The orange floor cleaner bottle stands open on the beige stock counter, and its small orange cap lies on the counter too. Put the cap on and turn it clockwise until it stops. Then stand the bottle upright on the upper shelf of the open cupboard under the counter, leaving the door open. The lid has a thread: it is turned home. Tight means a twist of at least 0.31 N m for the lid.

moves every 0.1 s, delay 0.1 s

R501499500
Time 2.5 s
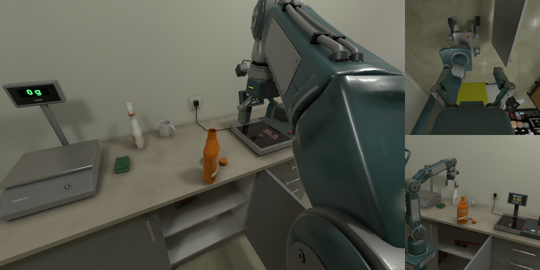C533 R532546338501600500593500538070

R501503504500497500500
R502509511501491500500
R503515517501486500500
R504519521501483500500
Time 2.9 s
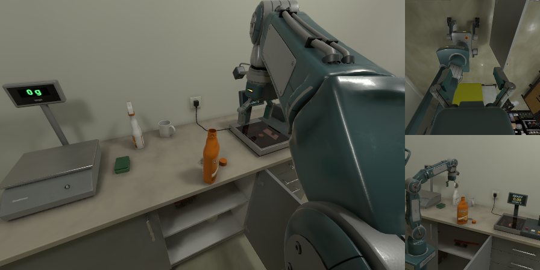C533 R533550342501600501587499549070

R504520522501482500500
R504521523501482500500
R504521523501482500500
R504520523501482500500
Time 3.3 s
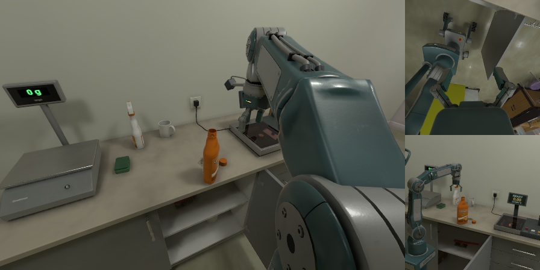C533 R534560353500600501570499571070

R504520522501482500500
R504521522501482500500
R504521522501482500500
R504520523501482500500
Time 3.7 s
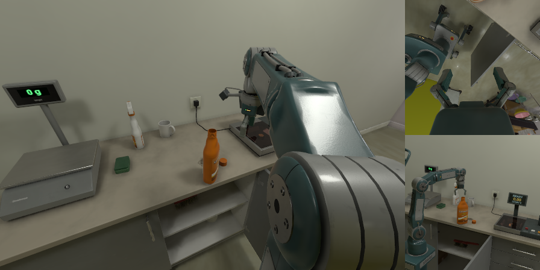C533 R536570363500600502548498588070

R504520523502482500500
R504520522502482500500
R504521522501482500500
R503520522501482500500
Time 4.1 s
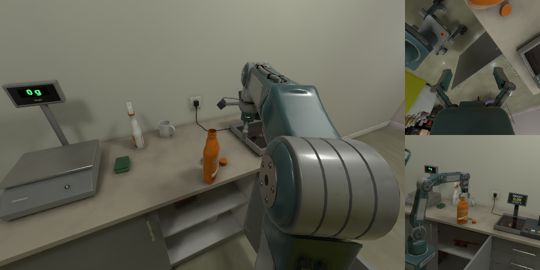C533 R537580373499600503521497598070

R503521522501482500500
R502521521502482500500
R502521521502482500500
R502521521501482500500
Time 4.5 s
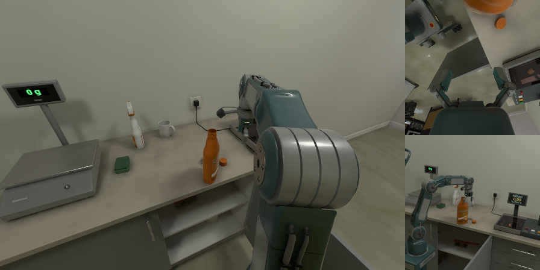C533 R538590383497600504493495600070

R502522521501482500500
R501522520501482500500
R500522519501482500500
R500522520502482500500
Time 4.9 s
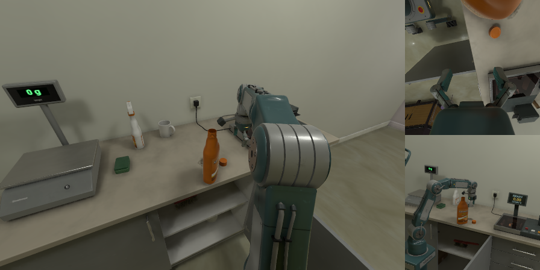C533 R538601393496600504466495594070

R499522519502482500500
R498524519501482500500
R497524518501482500500
R497524517501482500500
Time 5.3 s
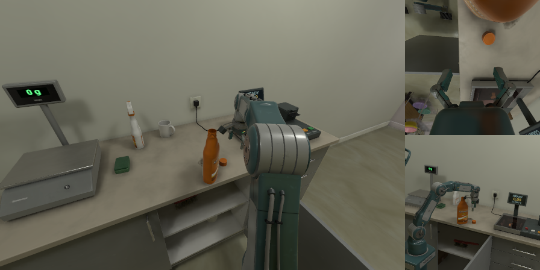C533 R537612402495600504441494580070

R495524516501482500500
R493525515501482500500
R492525513502482500500
R491525511502483500500
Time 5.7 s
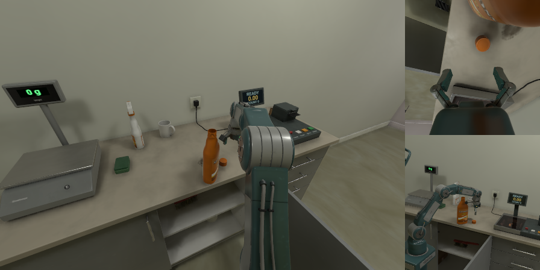C533 R534624408494600504421493561070

R491522508501485500500
R493517506501488500500
R496509504501492500500
R498503501
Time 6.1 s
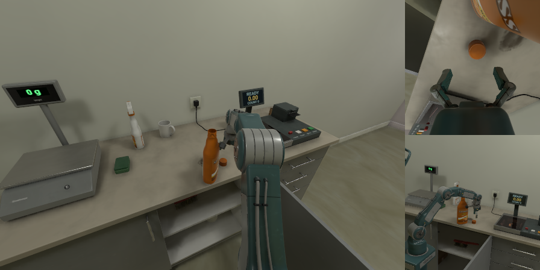C533 R531632412493600503411492545070

hold
hold
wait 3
R501497498
R501496498
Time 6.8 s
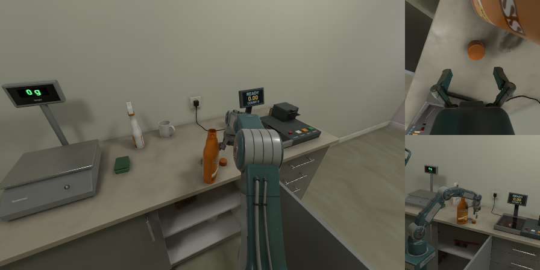C533 R531632412493600504411492544070

hold
hold
hold
R499507499499500499500
R498516500
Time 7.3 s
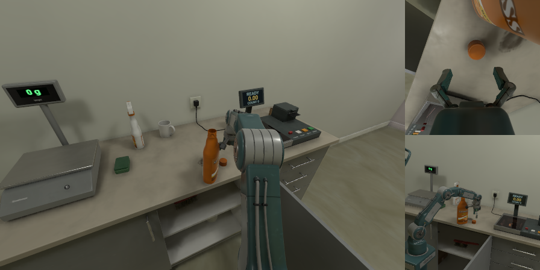C533 R531632412493600504411492545070

R497521500499500498500
R497521500499500498500
R498517500499500498500
R499512499
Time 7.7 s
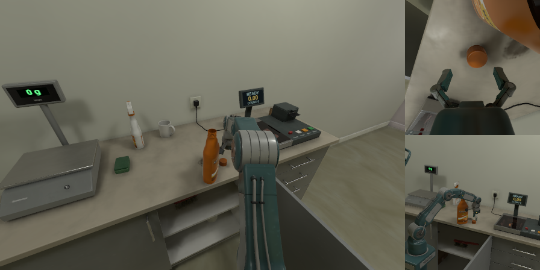C533 R530642412496600502411496545070

R499506499
hold
hold
R500498499500500500460
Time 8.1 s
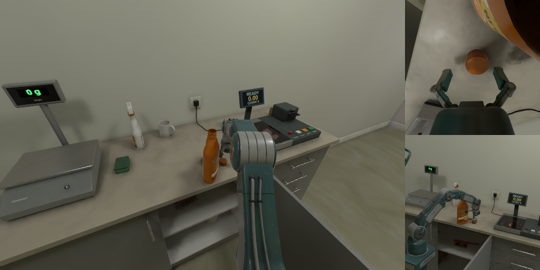C533 R530644412497600501411497545070

R500498499500500500460
R500498499500500500460
R500498499500500500460
R501500498500500499460
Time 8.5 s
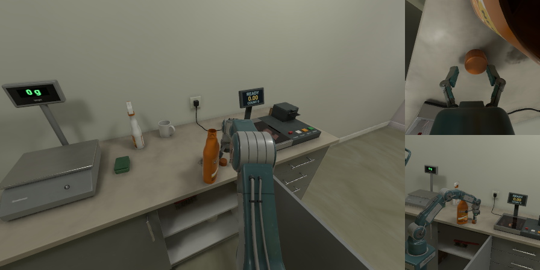C533 R529643412496600502411496544034

R501504498499500499465
hold
hold
hold
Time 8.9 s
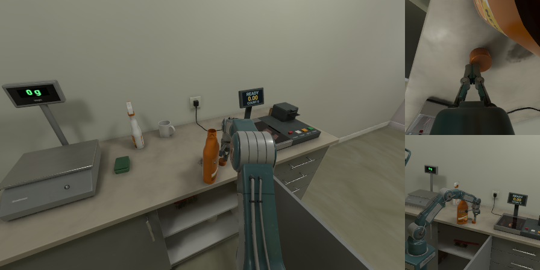C533 R530643412498600501410498544000

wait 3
R498499499
R498493499501500501519
R496493498502500503500
R496495497502500504540
R497498498501500502540
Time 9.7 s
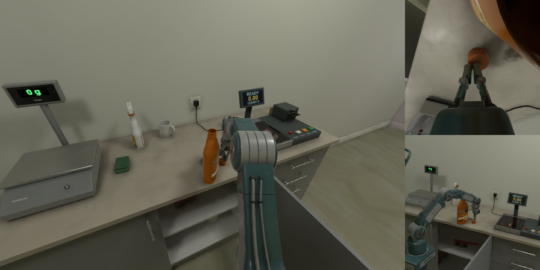C533 R529641412495600502411494544017

R499498499500500501540
R500498499500500500525
hold
hold
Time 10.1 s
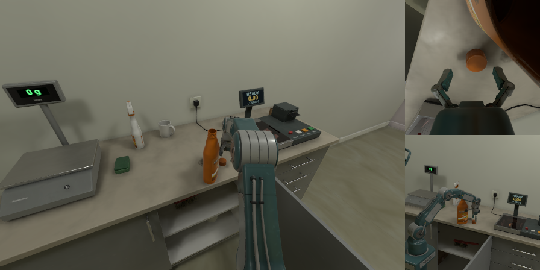C533 R528641412494600503411493545070

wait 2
R500504499
R500510499
R499511499
R499508499
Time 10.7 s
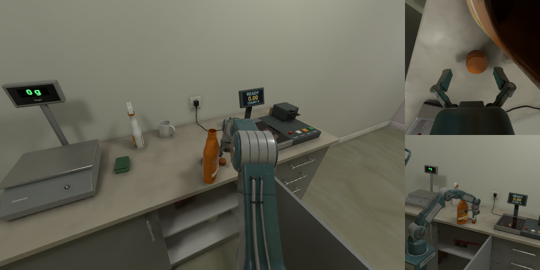C533 R528644412494600503411493544070

R500503499
hold
R500498499501500500460
R500498499500500500460
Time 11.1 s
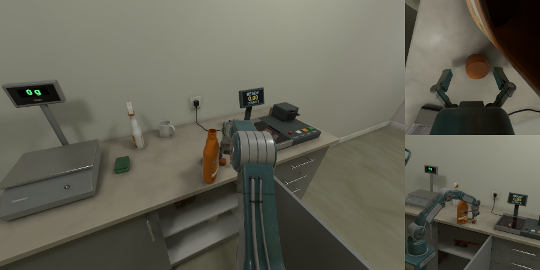C533 R528646411494600503411493544070

R500498499500500500460
R501499499500500500460
R500499499500500500460
R500500499500500500490
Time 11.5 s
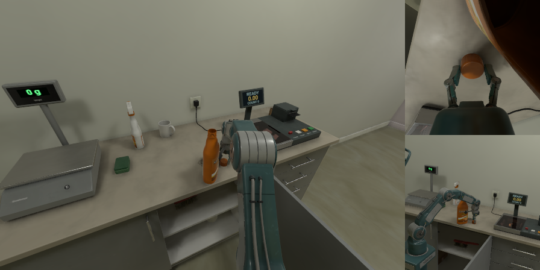C533 R528646411494600503411493544041

R500500499500500500490
R500500499500500500490
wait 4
R501484499500498500500
R501467499500497500500
R501453499500496499500
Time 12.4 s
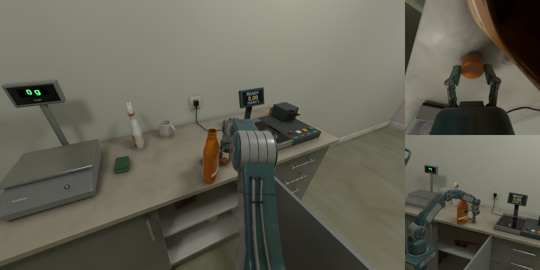C533 R528639411494600503410493542041

R501448499500495499500
R501445499500495499500
R501444498499495499500
R500446498499495499500
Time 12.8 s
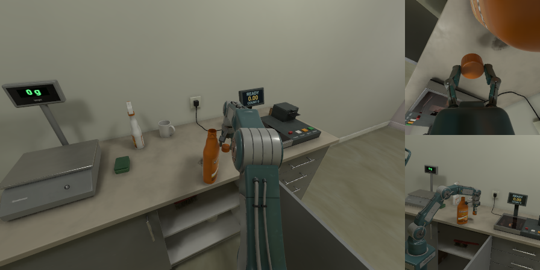C533 R529616411495600502407495535041

R499446497500495499500
R498445494500495499500
R496446491499495499500
R493448488499495499500
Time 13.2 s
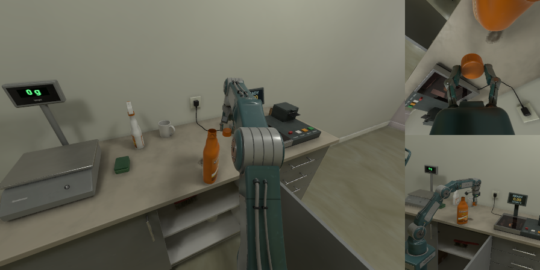C533 R528592409497600501404497528041

R490450484499495499500
R486454478500495499500
R481458473500495499500
R477465467499495499500
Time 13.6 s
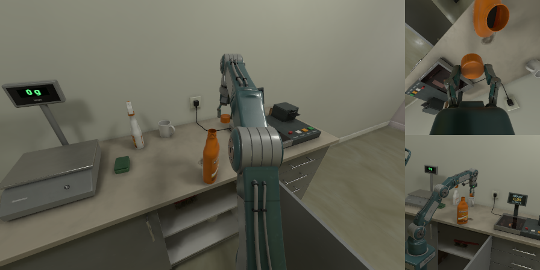C533 R521572401498600501402498521041

R475474465499495499500
R479481468500496499500
R483487475500497500500
R490493486
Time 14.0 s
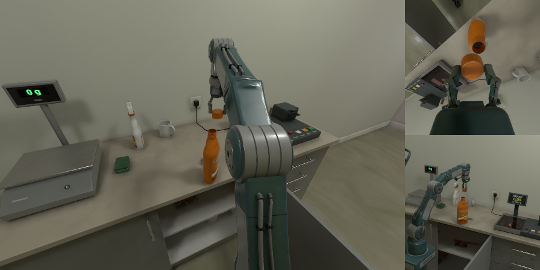C533 R512563388500600501401500515041

R498497495
hold
hold
hold
hold
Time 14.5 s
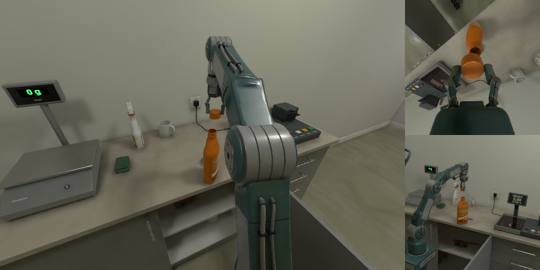C533 R511563387499600500401499514041

R499508500504499501500
R497517501508499503500
R496519500509499503500
R497520500510500503500
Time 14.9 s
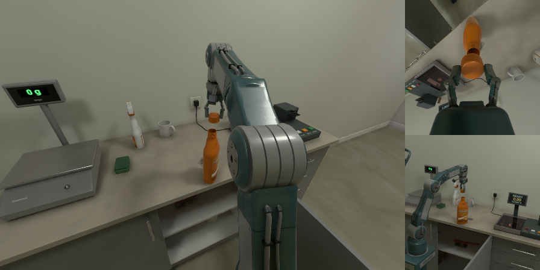C533 R510569387497600509401495513041

R498523500513500501500
R500525500514500499500
R500518500510500499500
R501509500
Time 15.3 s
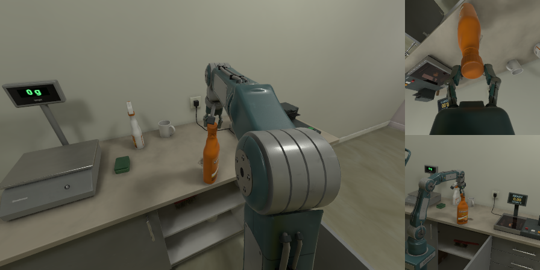C533 R509580388496596526401493512041

R502502502500500500500
R502500504497500501500
R501501504494500501500
R501502503491500501500
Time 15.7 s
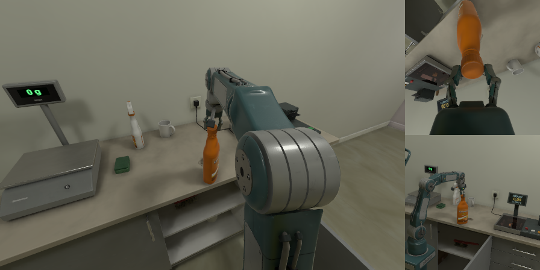C533 R509581389496597522401493512041

R501504502486499502500
R501506501484499503500
R501504501489500502500
hold
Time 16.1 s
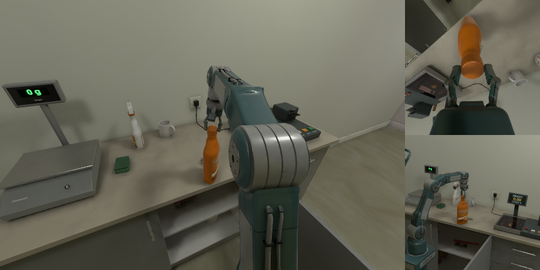C533 R510583390493600503401492513041

hold
hold
R501502499500500500500
R501506499499500500512
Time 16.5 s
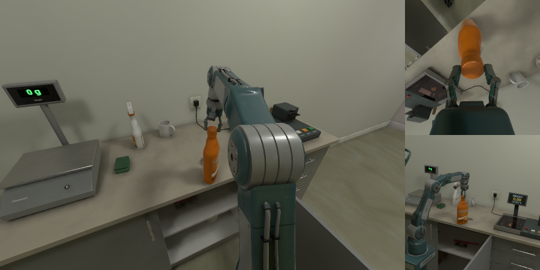C533 R510584390493600502401492513041

R501505499
hold
hold
R500498499500500499500
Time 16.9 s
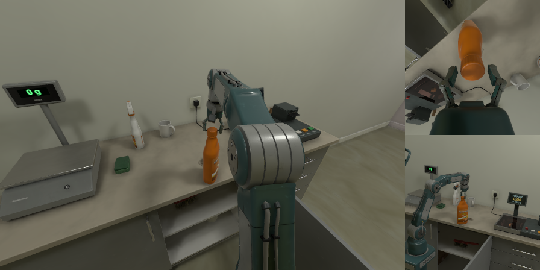C533 R510585390493600501401493513053

R500498499499500496500
R501499499499500493500
R501499499499500495500
hold
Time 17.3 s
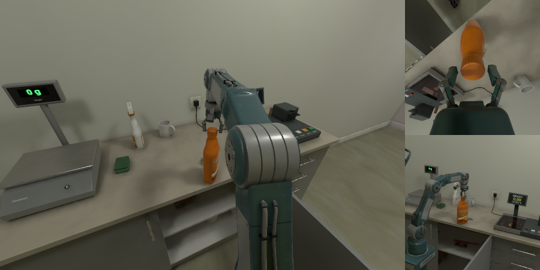C533 R510585390500600500401500513053

hold
R500498499500500500460
R500498499500500500460
R501499499500500500460
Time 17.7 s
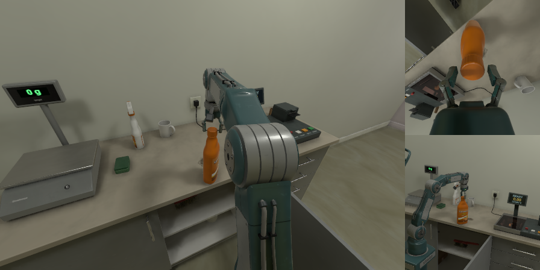C533 R509585390500600500401500513043

R501499499501500500460
R501499499500500500490
R501499499500500500490
R501499499500500500490
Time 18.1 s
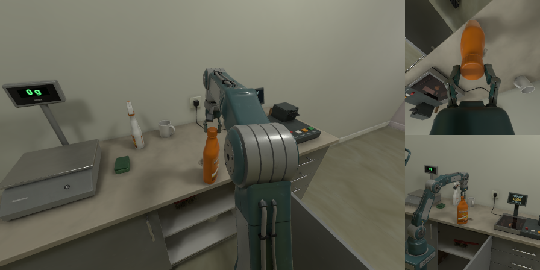C533 R510585390500600500401500513041

hold
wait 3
R501501499
R501502499500503500500
R501503499500518500500
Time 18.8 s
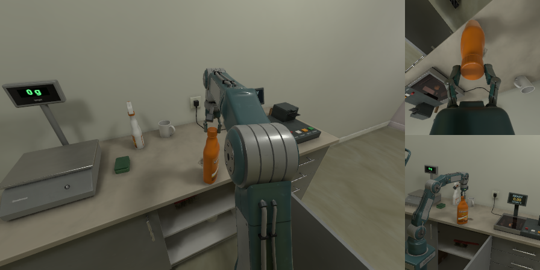C533 R510585390500600500401500515041

R501503499500535500500
R501504499500547500500
R501505499500552500500
R501505499499554500500
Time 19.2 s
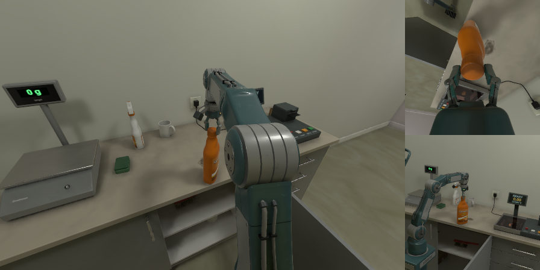C533 R510585390500600500430500572041

R500506499499555500500
R500506499499555500500
R500507500499555500500
R500507500499554500500
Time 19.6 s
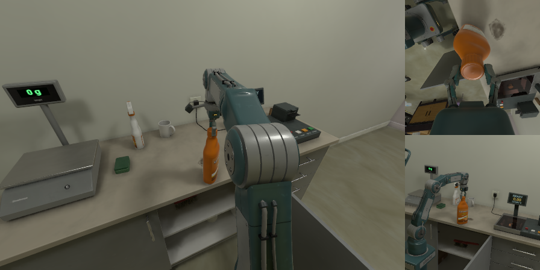C533 R510585390500600500506500600041

R500508500499555500500
R500508500500555501500
R500509500500554501500
R501509500499555500500
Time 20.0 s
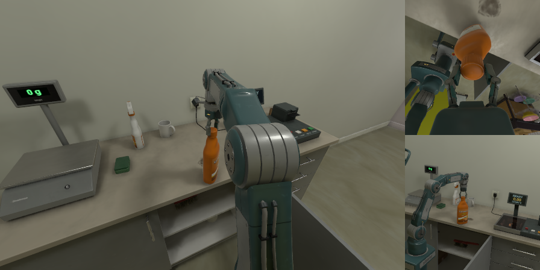C533 R510586390500600501577499564041

R501510500499556500500
R501510500499556501500
R501511500499555501500
R501511500499555501500
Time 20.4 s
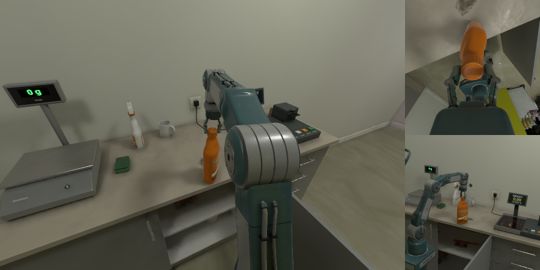C533 R510586390500600501599500486041

R501511500498554501500
R501512500498555501500
R501512500499555501500
R501513500499555501500
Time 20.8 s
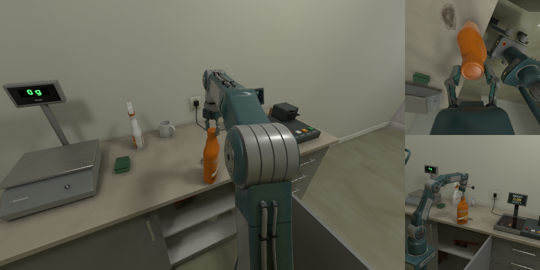C533 R510586390500600501557501418041

R501513500499555501500
R501513500498554500500
R501513500498553500500
R501513500499547501500
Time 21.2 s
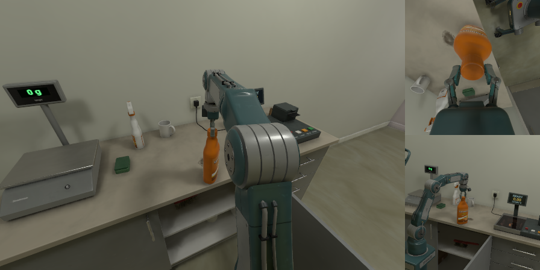C533 R509586390500600501480501402042

R501512500499537501500
R501509500499523500500
R501507500499512500500
hold
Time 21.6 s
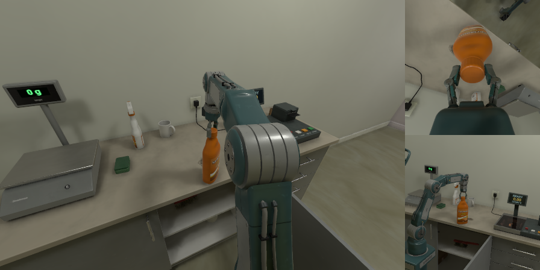C533 R509588390500600501446501416041

hold
R501507500499504500500
R501508500499506500500
R501508500500509500500
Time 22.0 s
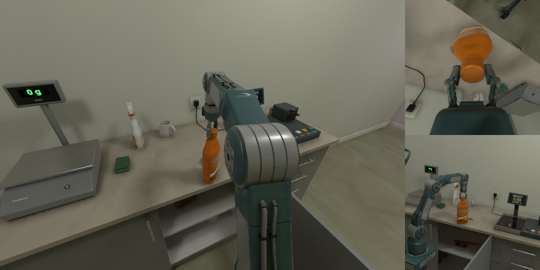C533 R509588390500600500443500418041

R501508500500512500500
R501508500499510500500
R501507500499507500500
hold
